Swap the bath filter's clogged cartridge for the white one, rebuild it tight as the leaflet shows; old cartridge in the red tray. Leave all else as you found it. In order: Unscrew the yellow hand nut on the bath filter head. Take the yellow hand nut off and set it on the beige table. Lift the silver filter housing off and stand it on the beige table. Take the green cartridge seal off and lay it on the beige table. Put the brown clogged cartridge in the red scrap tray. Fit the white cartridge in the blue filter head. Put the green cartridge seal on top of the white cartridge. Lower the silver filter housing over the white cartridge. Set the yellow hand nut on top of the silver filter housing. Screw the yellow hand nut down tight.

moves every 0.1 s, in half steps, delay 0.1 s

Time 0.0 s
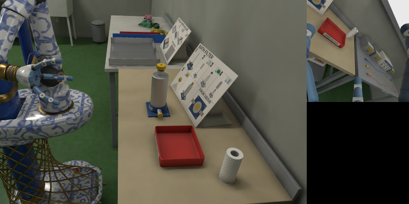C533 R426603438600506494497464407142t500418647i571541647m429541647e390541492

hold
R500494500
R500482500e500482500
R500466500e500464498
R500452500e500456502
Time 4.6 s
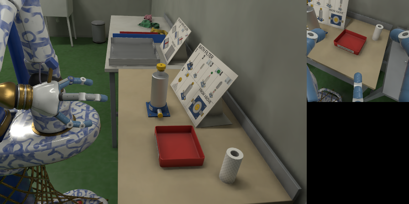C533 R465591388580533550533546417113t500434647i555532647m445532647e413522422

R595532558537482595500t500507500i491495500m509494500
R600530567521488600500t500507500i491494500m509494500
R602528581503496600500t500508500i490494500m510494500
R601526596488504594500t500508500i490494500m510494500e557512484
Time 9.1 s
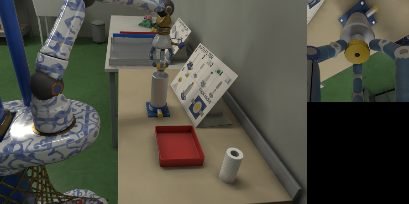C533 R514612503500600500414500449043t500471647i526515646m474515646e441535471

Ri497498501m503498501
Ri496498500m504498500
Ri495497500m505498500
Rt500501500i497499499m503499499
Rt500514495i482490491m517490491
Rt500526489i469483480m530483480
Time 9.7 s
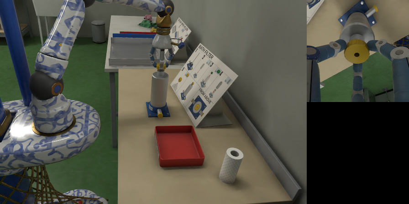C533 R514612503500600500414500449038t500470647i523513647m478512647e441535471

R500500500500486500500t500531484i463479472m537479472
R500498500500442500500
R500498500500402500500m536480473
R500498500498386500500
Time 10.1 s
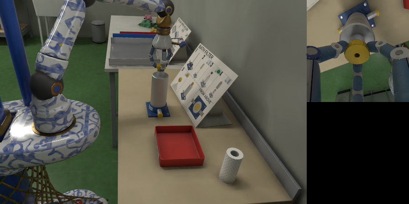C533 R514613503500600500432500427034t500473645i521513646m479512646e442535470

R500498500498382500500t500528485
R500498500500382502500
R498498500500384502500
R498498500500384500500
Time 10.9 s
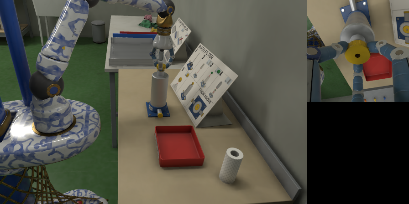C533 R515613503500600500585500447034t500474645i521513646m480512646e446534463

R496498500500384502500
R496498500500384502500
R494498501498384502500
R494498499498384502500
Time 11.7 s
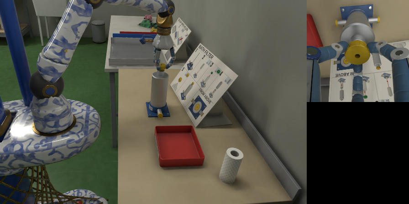C533 R515612503501600501536499593034t500474645i520514646m479512646e450533456

R496498496498384502500
R496498496498384502500
R496498496498384500500e505500491
R496498496498384500500
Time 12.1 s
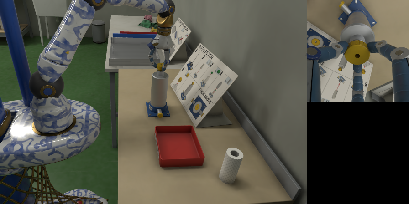C533 R515612504500600500451500587034t500474645i520513646m479512646e453534453

R498498496498384500500i465477473m538481472
R498498496500382500500
R498498496500384500500
R498498496498384500500
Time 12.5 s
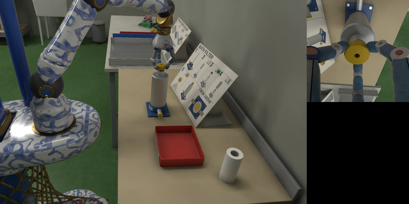C533 R514612503500600500402500518034t500473645i521512646m479512646e454534451

R500498498500392500500
R500498498500416500500
R500498498500438500500i464479474
R498500498500448500500e520508478
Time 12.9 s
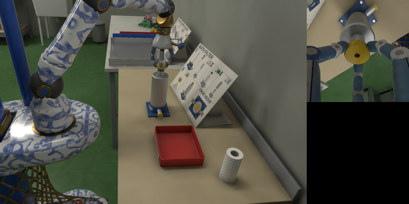C533 R514612503500600500414500449034t500473645i521512646m480512646e457535448

R498502500500450500500e551528448
R500500500500464500500e554532446
R500498498502484500500
hold
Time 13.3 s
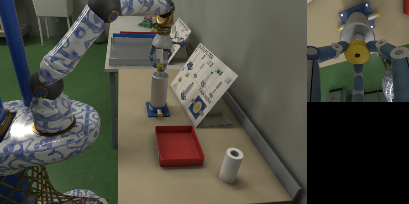C533 R514612503500600499433500425034t500473645i522512646m480513646e465539440

hold
Rt500520491i472485483m527485483
Rt500506498i491495497m509495497
Rt500499500i500500501m499500500
R500500500500508500500t500499500i501501500m499501500
R500500500500550500500t500499500m499501500
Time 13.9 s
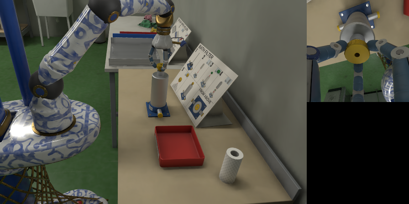C533 R514612503500600500433500426038t500471646i523512647m479513646e465539439

R500500500500594500500t500499499i501501499m499501499
R500498500500614500500t500494500i507505500m493503500
R500498500500618500500t500491501i508506500m489505500
R500500500500618500500t500493501i506504500
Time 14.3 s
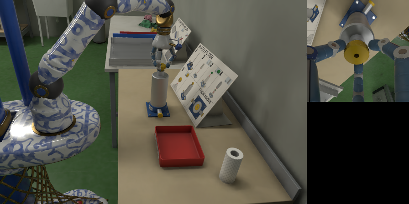C533 R514612503500600500401500485047t500467645i527515646m475516646e463538442

R500500500500618500500t500498501m495502500
R500498500500618500500t500501500m499500500
R500498500500618500500
R500500500500618500500t500501500
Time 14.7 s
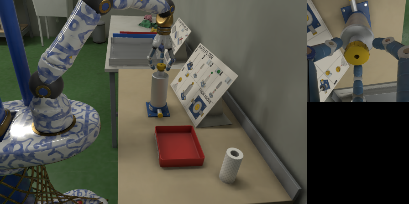C533 R514612503500600500426500568058t500463646i532518646m468519646e459536446

R500500500500618500500
R500500500500618500500
R500498500500618500500
R500498500500618500500
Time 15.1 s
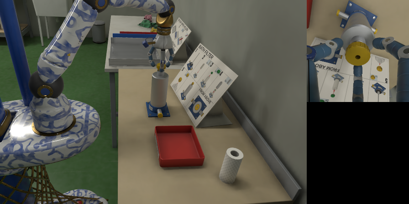C533 R514612503500600500506500600057t500463646i532518646m468519646e456534450

R500500500500618500500
R500500500500618498500
R500500500500618498500
R500500500500618500500
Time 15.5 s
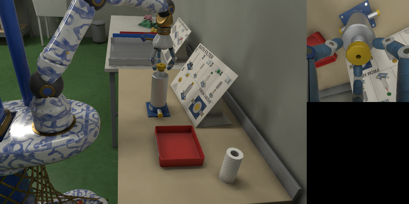C533 R515612503500600499582500558057t500464646i532518646m468519646e453534453

R500498500502618500500
R500498500502618500500
R500498498500618500500
R500500500500618500500
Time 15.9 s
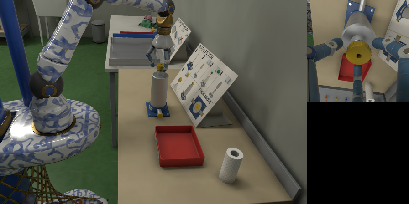C533 R514612503500600500596500473057t500464646i532518646m468519646e451533456

R500500500500618498500
R500500500500618498500
R500500500500618500500
R500500500500618500500e495500507
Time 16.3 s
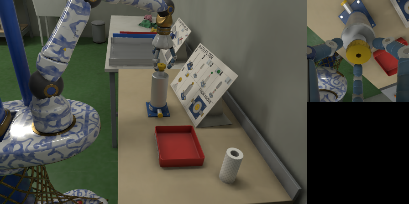C533 R515612503500600500539500408057t500464646i532518646m468519646e449533459

R500498500500618500500
R500498498500618498500
R500500500500612498500
R498500500502586500500
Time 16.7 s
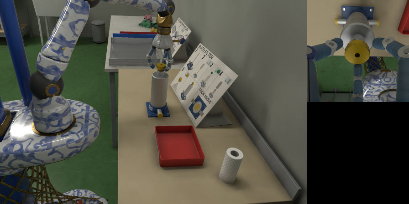C533 R515612503500600500454500411057t500464646i532518646m468519646e447533461

R500500500500558500500
R500500500500544500500
R500502500500540500500e480508536
R500500498498540500500e461518571
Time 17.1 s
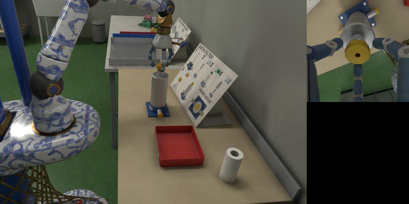C533 R515612503500600500420500440057t500464646i532518646m468519646e446534463

R498496502500534498500e462522573
R500496502500518498500
hold
hold
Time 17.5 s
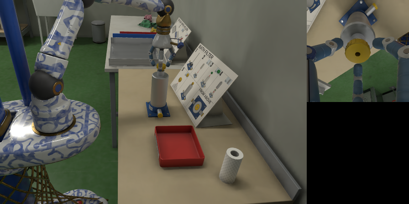C533 R514612503500600500410500457057t500464646i532518646m468519646e439537475

R500500498
Rt500504500i497498500m503498500
Ri496498500
Rt500505500m504498500
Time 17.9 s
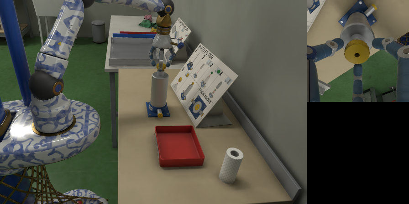C533 R514612503500600500410500457054t500466646i530517646m470518646e440537475

Rt500504500i496498500m503498500
Rt500504500i496498500m503498500
Rt500504500i496498500m503498500
Rt500499500i496498500m503498500
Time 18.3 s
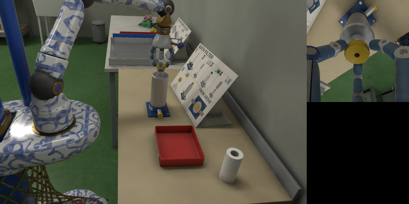C533 R515612503500600500410500457044t500470647i526515646m473515646e440537475

Rt500499500i496498500m503498500
Ri496498500m503498500
Ri501500500m503498500
Ri501500500m501500500
Rt500510497i487493495m511494496
Rt500522491i473484485m525486486
Rt500531484i463478473m536479474
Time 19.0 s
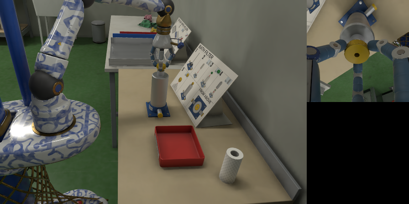C533 R514612503500600500410500457038t500471646i523513646m478513646e440537475

R500498500500482500500
R500498500500436500500
R500498502500398500500t500526488i470481479m530481480
R500498502500384500500t500524489i472482481m528482482
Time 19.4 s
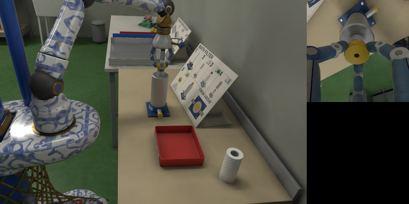C533 R515612503500600500421500439034t500473646i520512646m479513645e440536474

R498498502500382500500t500526487i468481477m531480478
R498498502498380500500t500529485i465479474m534478475
R498498502498380502500
R496498502500382502500
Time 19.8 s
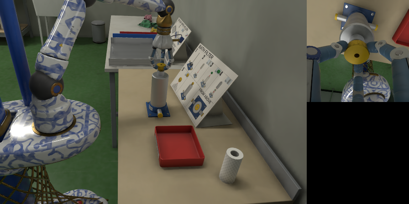C533 R515612503500600500497500400034t500473646i520513646m479513646e442535469

R496498502500382502500e505496487
R496498500500380500500
R494498501500380500500
R494498501498382502500
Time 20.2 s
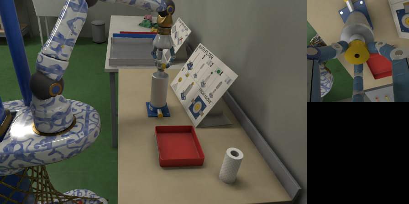C533 R515612503500600500576500435034t500473645i520513646m479514646e444534466

R494498501498382502500
R494498499498382502500i466477473m533477474
R494498499500380502500
R496498498498380502500
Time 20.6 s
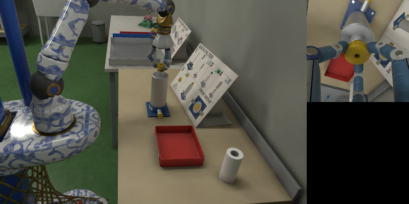C533 R515612503500600500598500517034t500474645i520513646m479514646e446534463

R496498496498382500500
R496498496498382500500
R496498496498382502500
R498498496498382502500
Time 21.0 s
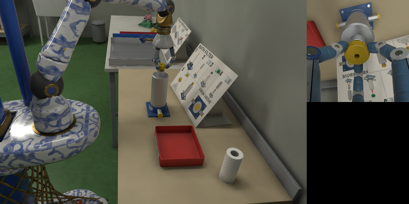C533 R515612504501600500548500588034t500473645i520513646m479513646e448533459

R498498496500382502500
R498498496500382500500e505500489
R500498496500382500500
R500498496498380500500
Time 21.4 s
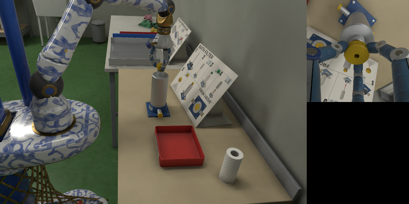C533 R515612504500600500462500593034t500473645i519513645m479513646e450533456

R500498498498382500500
R500498498500382500500
R500498498500382500500
R500498500500382500500
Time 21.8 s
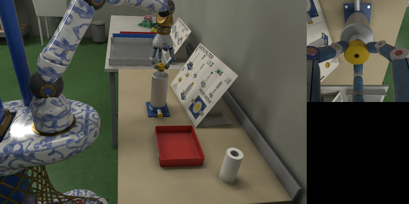C533 R514612503499600500404500529034t500473645i520513645m479513646e453534453

R500498500500392500500i467477474m534477473
R500498500500420500500
R500500502500444500500
R498502502500452500500e527510469
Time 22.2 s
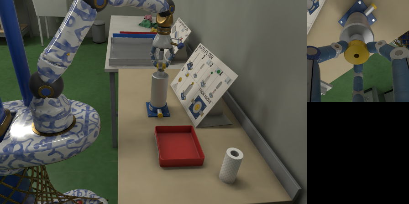C533 R515612503500600500411499454034t500473645i520512646m479513645e455534451

R498502502500454500500e558526439
R500500502502460502500m532477475e565536432
R500500502502478502500e542526459
hold
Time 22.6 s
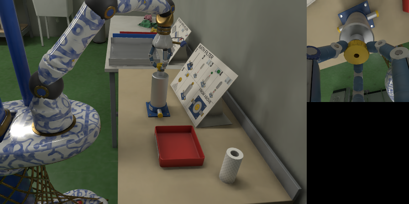C533 R515612503500600499431499427034t500472645i520512646m480513645e464539441

R498500504500500500500
hold
Rt500520492i476485486m523484486
Rt500505499i494496498m506496498
Rt500499500i501500500m499500500
Rt500499500i501500500m499500500
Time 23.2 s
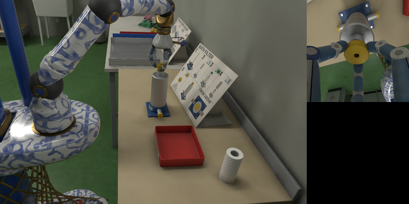C533 R515612503500600500434500425035t500472646i521512646m479513646e466540439

R500500502500516500500t500498499i500500499m499500499
R500500500500560500500t500498499i501500499m498500499
R500502500500600500500t500493500i507504500m492503500
R498500500500616500500t500494501i509506500m491504501
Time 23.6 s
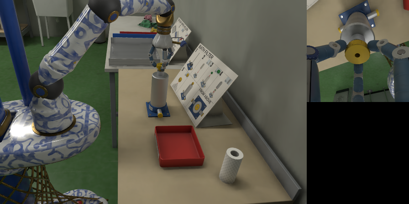C533 R515612503500600500420500439041t500469645i524513646m477514645e465539440

R500498500500618500500t500497501i507504500
R500498500500618500500t500499501m497502501
R500500500500618500500i501500500
R500500500500618500500
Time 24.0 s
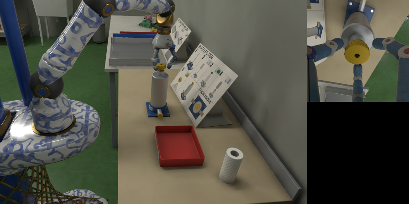C533 R515612503500600500403500523056t500464646i532518646m469518646e461537444

R500500500500618500500i500500501
R500498500500618500500
R500498500500618500500
R500500500500618500500
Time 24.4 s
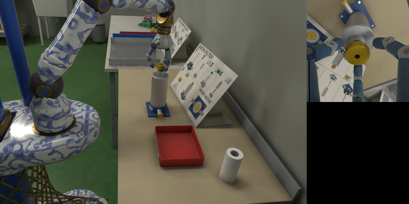C533 R515612503500600500457500590057t500464647i532518647m468519647e457535448

R500500500500618500500
R498498500500618500500
R500498498500618500500
R500500500500618500500
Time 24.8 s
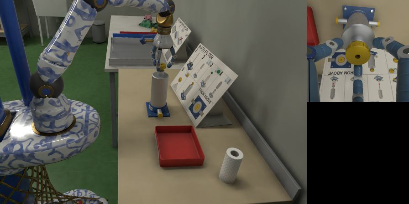C533 R514612503500600500543500590057t500464647i532518647m468519647e454534451

R500500500500618500500
R500500500500618498500
R500500500500618498500
R500500500500618500500
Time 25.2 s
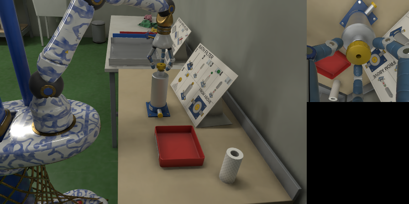C533 R515612503500600500597500523057t500464647i532518647m468519647e452534455

R500498500502618500500
R500498500502618500500
R500498498500618500500
R500500498500618500500
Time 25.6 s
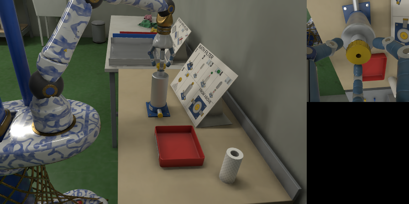C533 R515612503500600500579501439057t500464647i532518647m468519647e450533458

R500500500500618498500
R500500500500618498500
R498500500500618500500e495500509
R500500500500618500500
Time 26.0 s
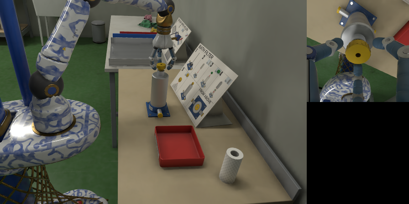C533 R515612503500600500503500400057t500464647i532518647m468519647e447533461

R500498500500610500500
R500498500500580500500
R500500500500554500500
R500502498500542500500e491502513
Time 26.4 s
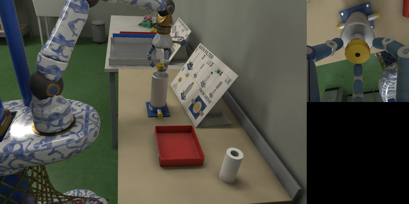C533 R514612503500600500432500426057t500464647i532518647m468519647e446533463

R498502500500540500500e475508543
R498500500498540500500e462520573
R500496502498530498500e465522566
R502496500500514498500
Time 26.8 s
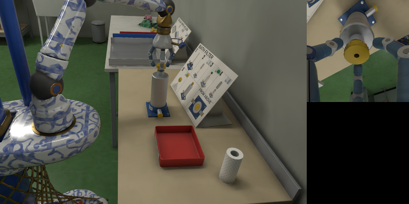C533 R514612503499600500413499451057t500464647i532518647m468519647e442536471

hold
hold
R500500500
Rt500505500i495497500m504497500
